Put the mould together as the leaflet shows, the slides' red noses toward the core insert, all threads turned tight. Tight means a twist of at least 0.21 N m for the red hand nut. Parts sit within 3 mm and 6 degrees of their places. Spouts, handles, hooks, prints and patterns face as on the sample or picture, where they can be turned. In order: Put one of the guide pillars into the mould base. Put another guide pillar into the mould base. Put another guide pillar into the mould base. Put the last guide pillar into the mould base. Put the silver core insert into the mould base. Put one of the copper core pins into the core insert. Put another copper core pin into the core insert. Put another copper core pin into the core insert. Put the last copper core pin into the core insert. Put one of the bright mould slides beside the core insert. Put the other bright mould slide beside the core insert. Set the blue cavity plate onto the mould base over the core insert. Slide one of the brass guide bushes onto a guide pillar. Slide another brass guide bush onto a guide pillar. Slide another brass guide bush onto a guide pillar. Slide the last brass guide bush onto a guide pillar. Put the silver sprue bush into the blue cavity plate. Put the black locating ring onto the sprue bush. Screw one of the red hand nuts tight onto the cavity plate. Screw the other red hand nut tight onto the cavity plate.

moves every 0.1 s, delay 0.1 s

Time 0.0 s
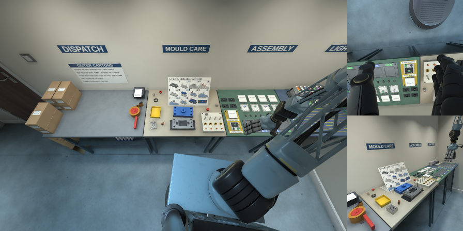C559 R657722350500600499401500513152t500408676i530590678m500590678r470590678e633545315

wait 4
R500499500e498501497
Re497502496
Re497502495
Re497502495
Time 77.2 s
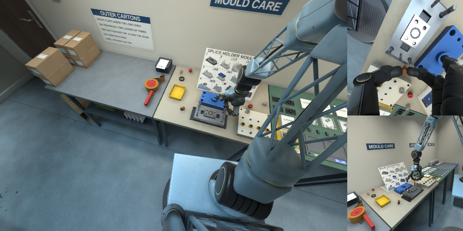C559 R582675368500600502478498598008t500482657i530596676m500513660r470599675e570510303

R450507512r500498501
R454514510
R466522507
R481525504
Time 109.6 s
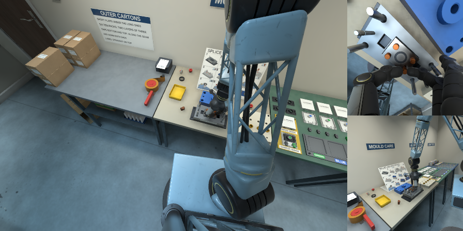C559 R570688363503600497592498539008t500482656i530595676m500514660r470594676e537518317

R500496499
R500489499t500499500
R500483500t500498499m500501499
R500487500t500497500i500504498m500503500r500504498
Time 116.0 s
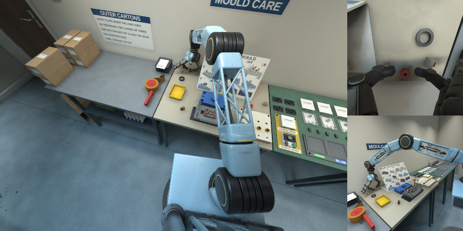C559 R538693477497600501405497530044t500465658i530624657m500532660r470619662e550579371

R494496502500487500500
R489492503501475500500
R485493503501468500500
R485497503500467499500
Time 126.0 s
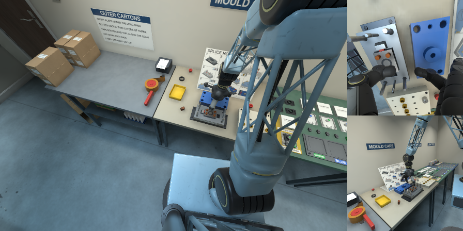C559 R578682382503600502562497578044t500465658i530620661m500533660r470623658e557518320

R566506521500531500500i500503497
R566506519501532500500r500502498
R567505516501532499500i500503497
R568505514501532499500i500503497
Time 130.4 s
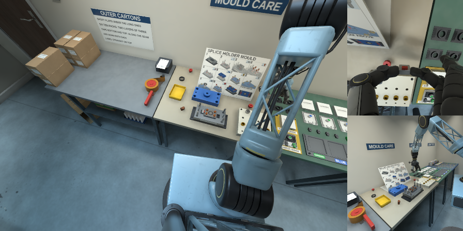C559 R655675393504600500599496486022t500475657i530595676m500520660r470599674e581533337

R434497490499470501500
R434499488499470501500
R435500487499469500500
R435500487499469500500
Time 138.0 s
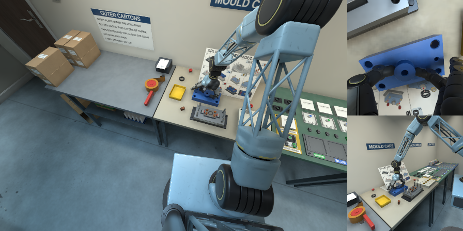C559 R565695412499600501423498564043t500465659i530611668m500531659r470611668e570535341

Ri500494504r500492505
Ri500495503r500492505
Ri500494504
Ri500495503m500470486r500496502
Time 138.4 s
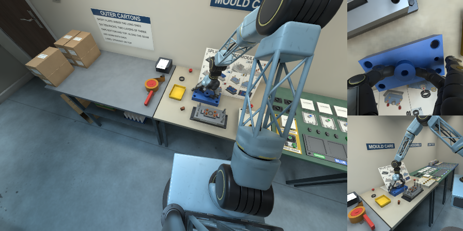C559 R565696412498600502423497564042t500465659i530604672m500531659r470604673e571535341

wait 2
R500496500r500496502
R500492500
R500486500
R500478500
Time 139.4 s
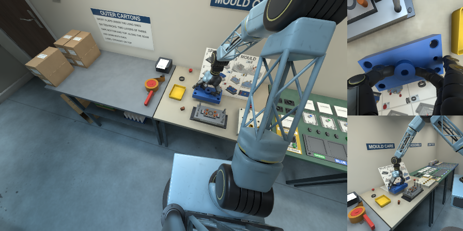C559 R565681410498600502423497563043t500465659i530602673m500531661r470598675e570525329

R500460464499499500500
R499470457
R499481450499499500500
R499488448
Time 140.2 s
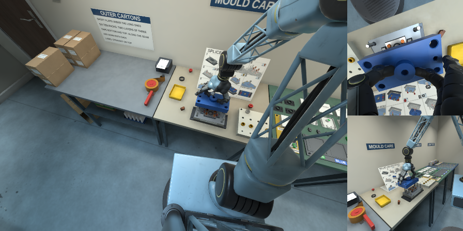C559 R564667372498600502421497561043t500465659i530601674m500531661r470596675e567508298

R500503483
R500499494
hold
hold
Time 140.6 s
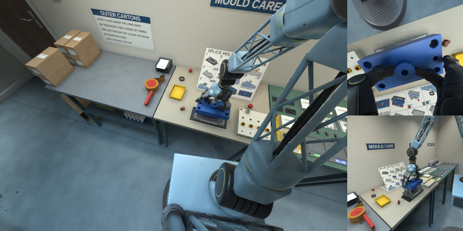C559 R564668368498600502421497561043t500465659i530601674m500531661r470596675e567507297

R501498500502501501500
R502500501503501501500
R501503500
R500505500
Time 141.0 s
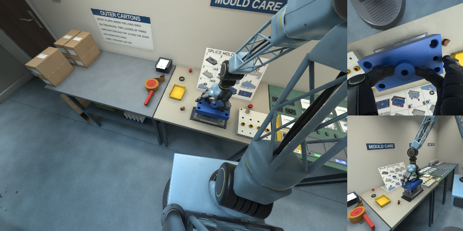C559 R564669368497600504421495561043t500465659i530601674m500531661r470596675e568507297

R499508500
R500509500
R500511500
R500512499
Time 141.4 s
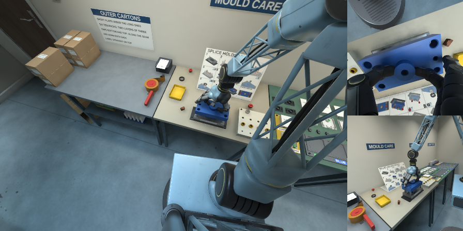C559 R564675368497600504421495561043t500465659i530601674m500531661r470596675e569509302

R500512499
R500511499
R500511500
R500510500
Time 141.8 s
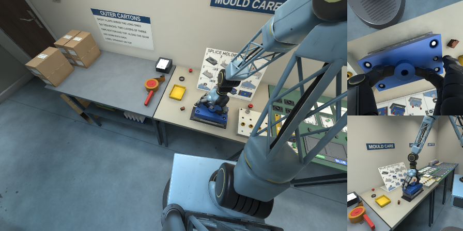C559 R564682368497600504421495561043t500465659i530601674m500531661r470596675e569512308

R500506499
hold
R500500499500500500500
hold
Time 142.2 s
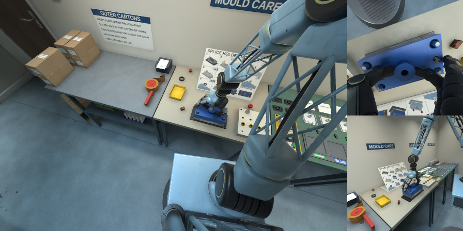C559 R564683368497600504421495561042t500465659i530602673m500531660r470596675e570513310

hold
R500503500t500514494m500477490r500499501
R500502500t500505498i500499500m500491497
R500501500t500500501i500499500m500499500r500499500
R500500500t500499500i500500501m500500501
Rm500501500
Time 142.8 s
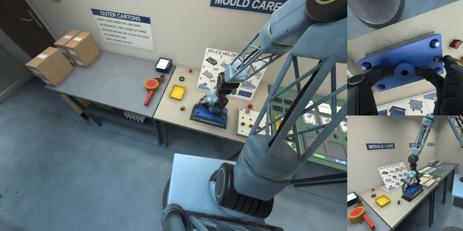C559 R564683368497600505421494561045t500464659i530602673m500532661r470596675e570513310

R500500500t500499500i500499500
R500499500t500498501i500500499m500502499r500502499
R500496500t500494507i500507495m500507505r500511495
R500482499t500492509i500516489m500508508r500521489
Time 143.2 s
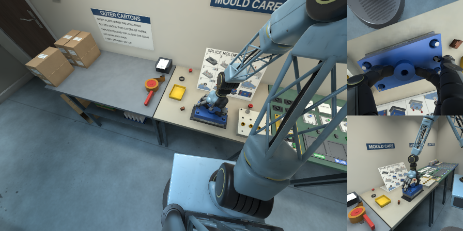C559 R564683368497600504421495561049t500461659i530601675m500534661r470597674e570513309

R500469499t500494507i500522484m500505506r500517490
R500474499t500500501i500517487r500515490
Rt500503499i500509493m500499500r500510492
Ri500505496r500508493
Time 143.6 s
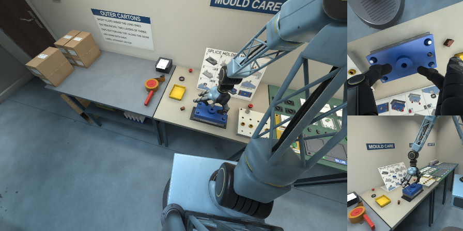C559 R564674368497600505421495561061t500456667i530616664m500540668r470618662e569509301

R500500501i500505496
R502498499t500503496i500508493m500498497r500504497
R511493497500503500500t500507491m500494492
R522489493499508500500t500510492m500491493
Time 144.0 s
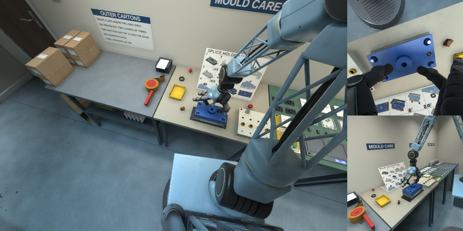C559 R565674368497600504421495561056t500459664i530622660m500539666r470621660e569508299

R537494488499513500500t500509495m500490496
R547505485499517499500t500506498m500496499
R552515483498519499500t500504500m500496500
R551518483498519499500t500494505i500501499m500496498r500499501
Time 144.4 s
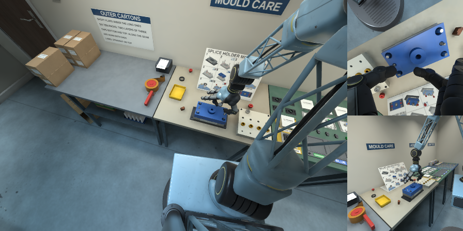C559 R581673363498600504435496576037t500469657i530623658m500530660r470625657e573508297

R550519484498519499500t500501502i500498501m500485494r500495505
R549519484498520499500t500502500i500502498m500499500r500501500
R550521483498519499500i500504496r500501499
R548523484499518499500i500505496
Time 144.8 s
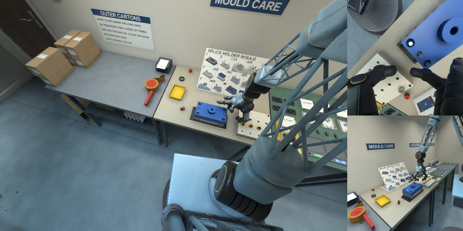C559 R601681356499600501459498591029t500469659i530620661m500522658r470623658e582512303

R540524487499515499500i500505496r500501499
R528523491499511499500r500503497
R515515495i500501499
Ri500501499r500503497
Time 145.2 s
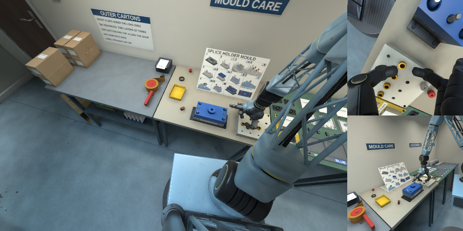C559 R616691351499600500478500598033t500471658i530624658m500527660r470623659e591517309

Rr500503497
hold
R500500500500500500500
hold
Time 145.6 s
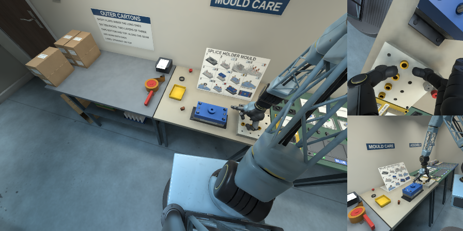C559 R617691351500600500478500597033t500471658i530623658m500527660r470622659e591517309

R499505500t500504500m500497500r500502498
R498514500t500505500m500495500
R499519500500501500500
R500515500t500504500m500495500r500503497
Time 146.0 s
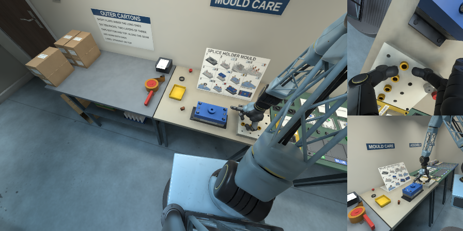C559 R616696351500600500478500598025t500475658i530623658m500523660r470621660e593520313

R500508500t500499500m500495500
Rt500497500m500495500
Rt500500499i500501499m500497499
Rt500507497i500498502m500489494r500500499
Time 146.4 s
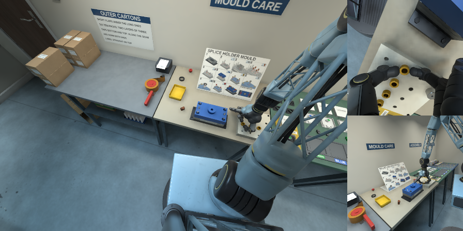C559 R617697351500600500479500598022t500474657i530623658m500519659r470621661e594521314

R500501499t500513495i500494505m500482490r500497503
R500498500t500514494i500491507m500480489r500494505
R500494500t500514494i500491507m500479489r500493506
R500489500t500515494i500494505r500491506
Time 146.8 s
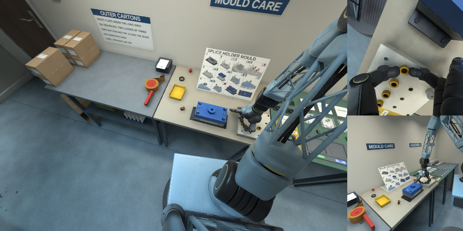C559 R616696351500600500478500598018t500476656i530612668m500518659r470616664e593520314

R500484500i500497502m500478488r500493505
R500479500r500493504
R497472501500499500500t500514492i500498501r500492505
R493464503i500497502
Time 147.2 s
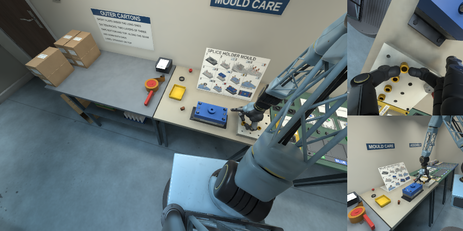C559 R616690351500600500479500598017t500477658i530609670m500517659r470608670e589515307

R483460508500498500500i500497502r500494503
R471462514500497500500i500496502
R460471519499497500500t500515491i500499501r500497501
R454481523499497500500i500499500r500496502
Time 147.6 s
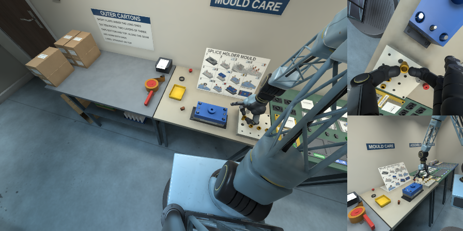C559 R608674355500600501475500597017t500477658i530604672m500517659r470600674e577508297

R451489524500496501500i500498501r500495502
R449494524500496501500i500501499
R449495524500497501500
R449495525500497500500
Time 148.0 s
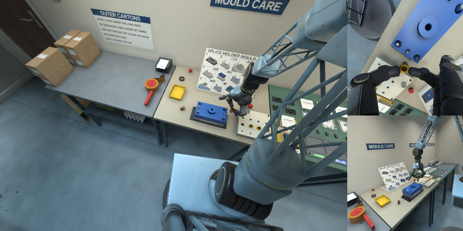C559 R587670365500600500470500595017t500477658i530600675m500517659r470595676e569508298

R449495524500496500500
R449495523500496501500
R449497525500496501500
R450499524500497501500
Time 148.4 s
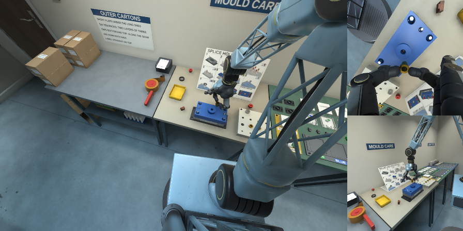C559 R566668375500600500465501594017t500477658i530602674m500517659r470595676e563509303

R454504521501497501500e482507517
R464510517e485508519
R477511511e491508516
R491506505
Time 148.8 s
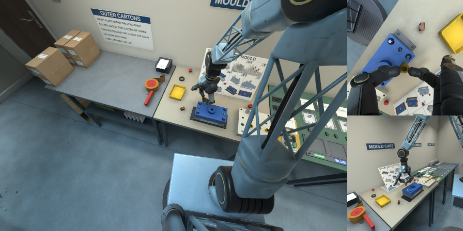C559 R549670383500600500462500593017t500477658i530602674m500517659r470595676e557513310

hold
hold
hold
hold
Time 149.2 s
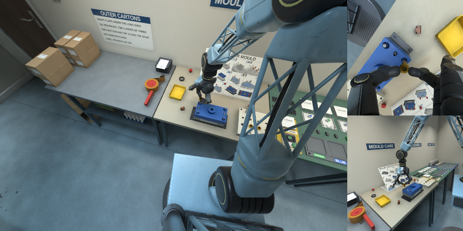C559 R547671384500600500462500593017t500477658i530602674m500517659r470595676e556513310

R501500500
hold
hold
hold
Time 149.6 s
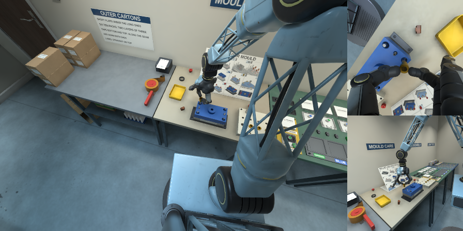C559 R548671384500600500462500593017t500477658i530602674m500517659r470595676e557513311

R501505500497499501500
R502511500496499502500
R501513501497500502500
R500510500
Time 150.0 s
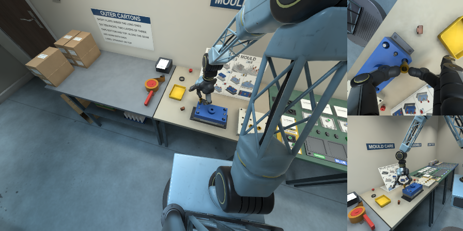C559 R548675384498600496462503592017t500477658i530602674m500517659r470595676e558515315

R500508500
R501509500
R500509501
R500507500
